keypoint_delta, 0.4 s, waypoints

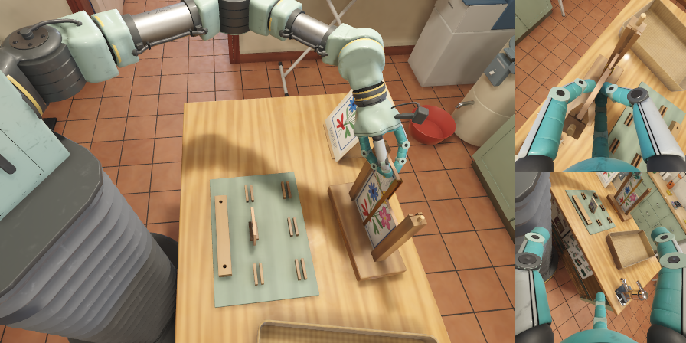R -319 429 -93, 59 55 59, 72 -2 -70, 142, tips 0 -82 147, 71 41 147, -71 41 147. L 279 552 357, 36 75 -56, -36 -44 -82, 4, tips 0 8 146, 13 -8 148, -7 -2 146. Base. Camera 802, 1 84 53, 100 -1 0

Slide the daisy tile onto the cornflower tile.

R500500500 L499502499504504505500500498t500501499i496502497m500498499 B500500500
